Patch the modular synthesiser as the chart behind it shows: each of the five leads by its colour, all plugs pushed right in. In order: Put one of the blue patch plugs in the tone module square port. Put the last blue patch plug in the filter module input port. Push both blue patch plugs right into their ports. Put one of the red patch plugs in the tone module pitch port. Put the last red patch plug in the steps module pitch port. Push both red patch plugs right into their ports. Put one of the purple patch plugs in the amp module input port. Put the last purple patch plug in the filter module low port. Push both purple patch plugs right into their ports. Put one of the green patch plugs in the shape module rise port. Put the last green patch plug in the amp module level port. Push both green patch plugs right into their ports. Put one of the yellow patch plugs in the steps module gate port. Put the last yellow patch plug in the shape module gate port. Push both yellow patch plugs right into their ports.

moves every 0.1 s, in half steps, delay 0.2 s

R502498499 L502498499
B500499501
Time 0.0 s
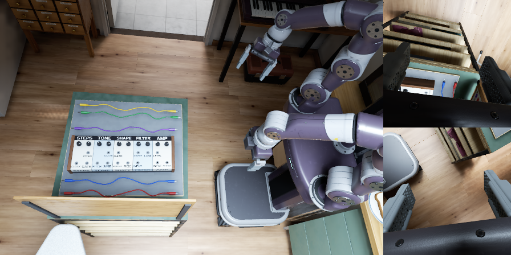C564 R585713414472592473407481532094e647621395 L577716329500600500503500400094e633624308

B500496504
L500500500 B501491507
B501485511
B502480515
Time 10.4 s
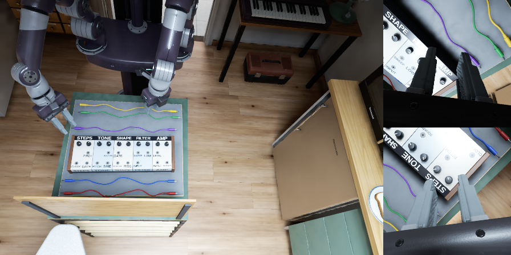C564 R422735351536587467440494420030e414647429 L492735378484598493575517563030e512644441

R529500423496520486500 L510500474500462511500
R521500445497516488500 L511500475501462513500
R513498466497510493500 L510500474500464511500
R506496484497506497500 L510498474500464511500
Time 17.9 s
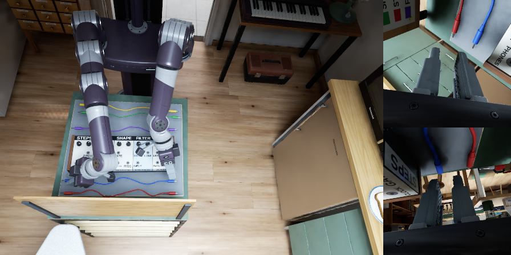C564 R419766315434575495508500400018e442714385 L514752318528576441496562578022e507665406

hold
R498498505
hold
hold
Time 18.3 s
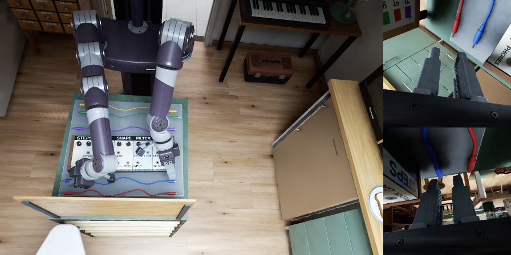C564 R419767315435575495509500400018e442716385 L514752318528576441496562578022e507665406

hold
hold
R492502508500498500504
R485508511
R480512513500496500500
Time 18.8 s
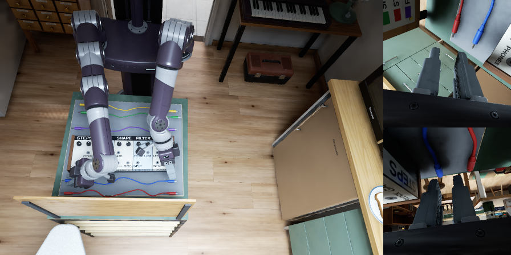C564 R419767315435575495509500400018e442715385 L514752318528576441496562578022e507665406

R478518514499496498500
R485522511499496498500
R494522507
R498520505
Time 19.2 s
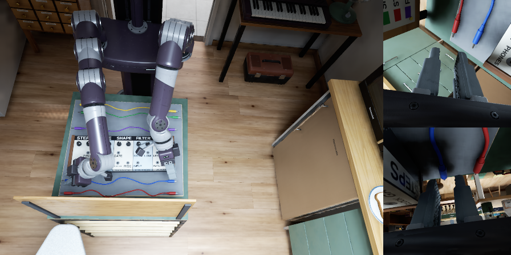C564 R415771317435576493511500401022e440705386 L514752318528576441496562578022e507665406

R498516505
hold
hold
hold
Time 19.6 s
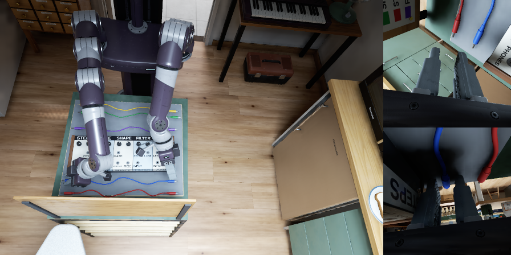C564 R415773317435576492512500401022e440706386 L515752317528576441496562578022e507665406

R502502505
R506498504
hold
hold
hold
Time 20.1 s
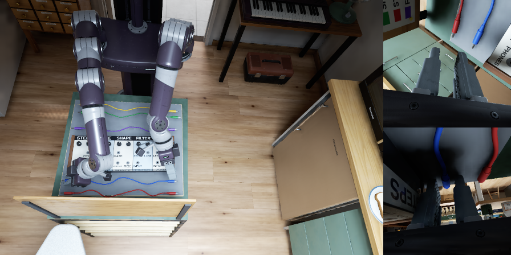C564 R415773317435576492512500401022e440706386 L514752317528576441496562578022e507665406

hold
R502498504498500501478
hold
hold
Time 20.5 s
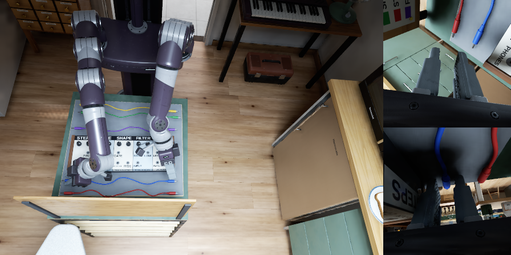C564 R415773317435576492512500401022e440706386 L514752318528576441496562578022e507665406

R501498502
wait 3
R500490504 L501500502501500497500
R500480504 L501502502505502491500
R503468503493498499500 L499504503509502485500
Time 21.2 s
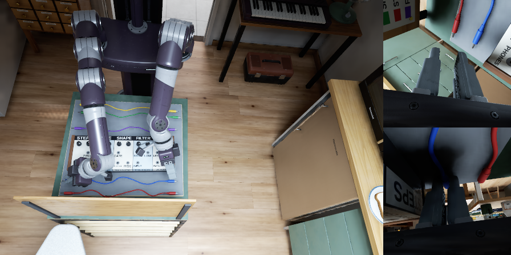C564 R415773317435575492512500401009e440706386 L514752318528576441496562578022e507665406

R505460502486498498500 L499504503513504479500
R510456502478496495500 L500506500516504473500
R512460503472496491500 L502508499519504470500
R514470502469496485500 L500508500521502469500
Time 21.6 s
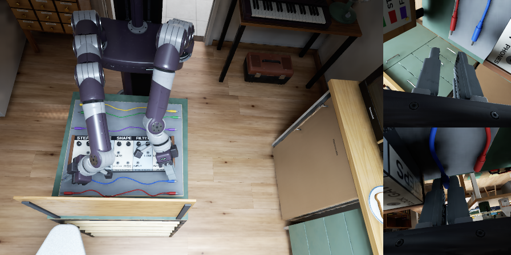C564 R416767317436575486513493401009e440694389 L515753317536576446505556583022e504668403

R514480502467498480500 L501508502522502471500
R514488502469498474500 L500510500524500474500
R515492504471500474500 L500510500527500477500
R514494502474500472500 L500512500530500480500
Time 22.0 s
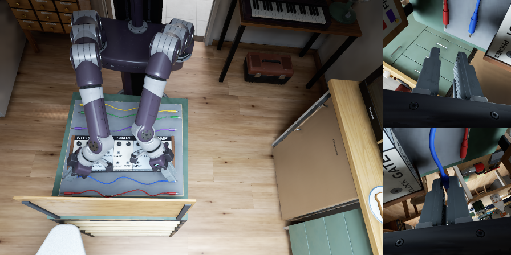C564 R419762317445576467514469406009e438679395 L515755317551574457517540590022e499677398

R514494502475500469500 L501512502529498483500
R514496502479502468500 L500514500529496487500
R512496503483504466500 L500516500529496491500
R512498501484504463500 L500522500525498498500
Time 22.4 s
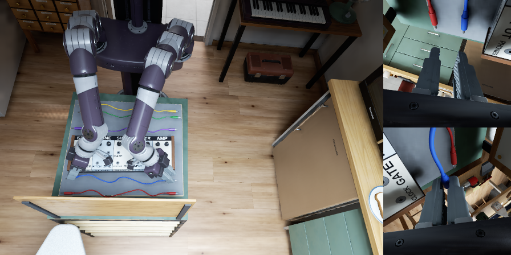C564 R422761317459578453507451413009e436673399 L515757317561574472520520596022e496686393

R512498501486504463500 L501522502518498501500
R514496502486504464500 L502520504511498500500
R512496503488506464500 L502514504
R512498503490506463500 L501508502
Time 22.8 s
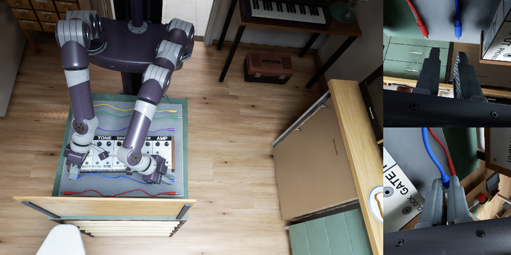C564 R424761317477580445490441420009e431668402 L515762316564576486518502598022e495701389

R511498504492506462500
R510496502493504466500
R508498503496504471500
R509500505499504474500
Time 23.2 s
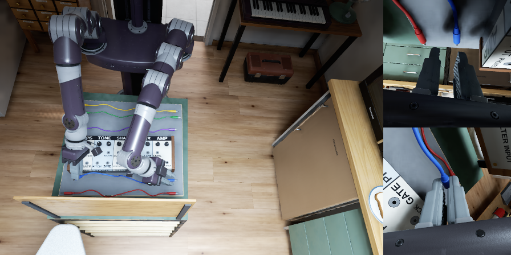C564 R427761317498579439468441425009e426666403 L515764316565575488518500598022e495705388

R510502507500504471500 L502498504
R511502506502502471500
R508500503503502477500
R506498504502502486500
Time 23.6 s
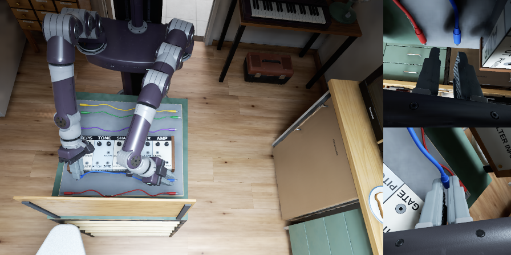C564 R429761317512577438455448427009e422666403 L515764316565575488518500598022e495705388

hold
R502498504499500498500
hold
hold
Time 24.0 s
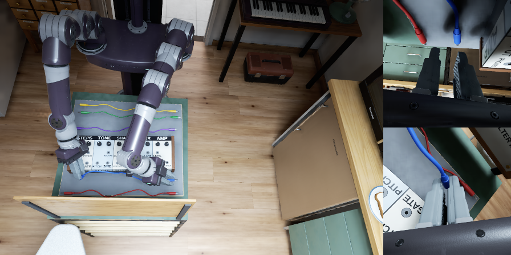C564 R430761318518577439449454427009e421667402 L515764316565575488518500598022e495705388

hold
hold
hold
L502498505
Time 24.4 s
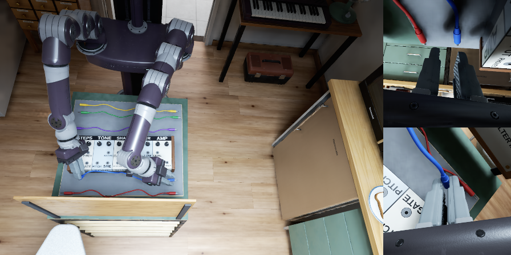C564 R430761318519577438449454427009e421667402 L515764316565575488518500598022e495705388

hold
hold
hold
L504504505500496500500
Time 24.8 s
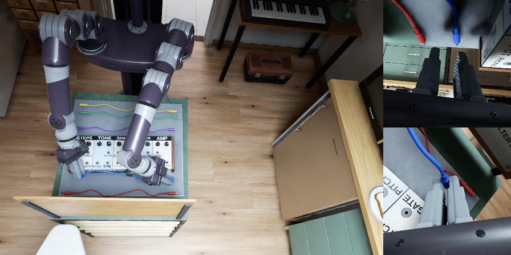C564 R430761318518577438449454427009e421667402 L515764316565575488518500598022e495704388

L506510508500492500500
L508520512500490500500
L506526513500488500500
L505528511
L503524507500496500500
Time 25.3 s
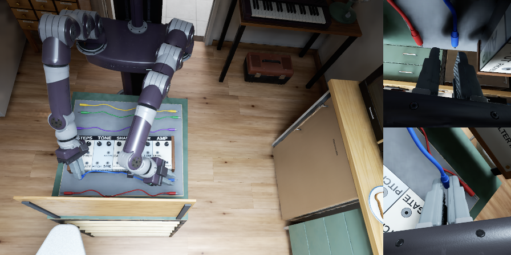C564 R430761318518577438449454427009e421667402 L516767318565575492512500599022e496709387

R502498504 L502516505
L502510504
L502508504
hold
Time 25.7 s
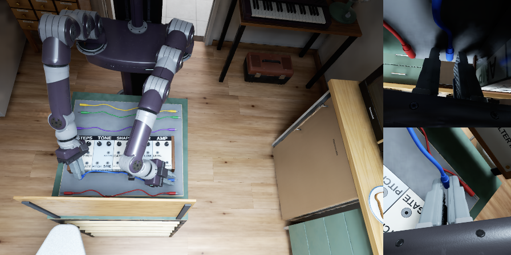C564 R430761318518577438449454427009e421667402 L516771318565575494509500600022e496712386

hold
L497504503
L495500504
L495498504
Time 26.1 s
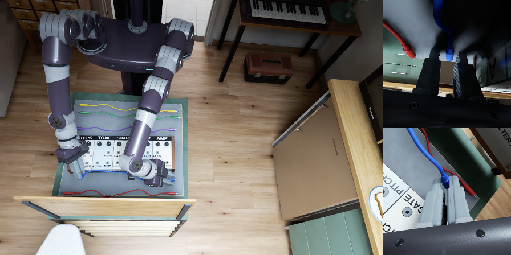C564 R430761318519577438449454427009e421667402 L516771318566575494509500600021e496713386

L495498504501500502478
L497498503
hold
hold
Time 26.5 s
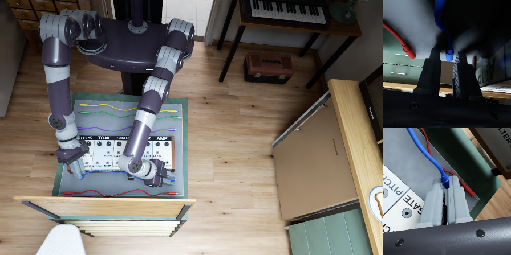C564 R430761318518577438449454427009e421667402 L516771318566575494509500600009e495713387

hold
hold
hold
L502490504
L502482504498500501500
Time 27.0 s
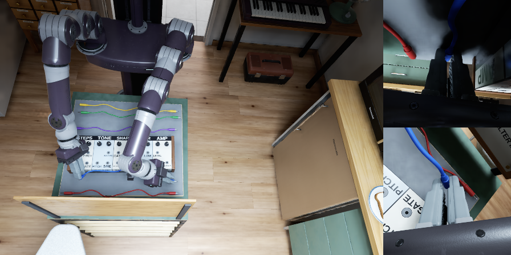C564 R430761318518577438449454427009e421667402 L516771318565575494509500600009e495713387

R502494504499500498500 L500470504493500503500
R502490505498500496500 L500462504486500504500
R503484507498498495500 L500458504479498507500
R505478511499498492500 L498460505472496510500
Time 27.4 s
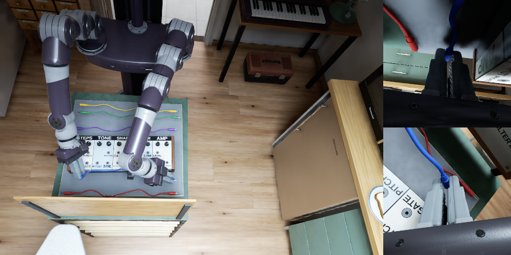C564 R430760318519576438449454427009e421666403 L515766318564576490509505599009e496704388

R508472512499498487500 L496466506467494515500
R511472515500496485500 L494470507466494517500
R515474519501494487500 L494474505468494521500
R516476521501494487500 L494476505469494523500
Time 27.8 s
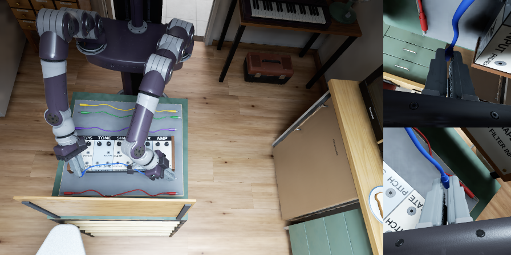C564 R431756319525574438447457427009e420664405 L515760319559578478505524597009e497689392

R517480523502494486500 L492476506470494526500
R518484525503494488500 L490478507471492528500
R518486525503494488500 L490478507474492529500
R518490525505494487500 L490480507474492529500
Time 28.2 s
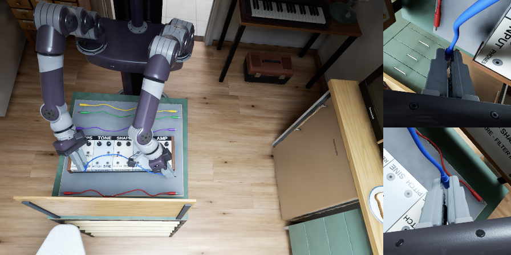C564 R435752323535572440446463424009e418661408 L513755319546580462495545589009e500675399

R518492525506494489500 L486480508476492530500
R520494524506494489500 L484482509479492531500
R520496526506494489500 L484484509480492533500
R518498525508494488500 L484486509482492534500
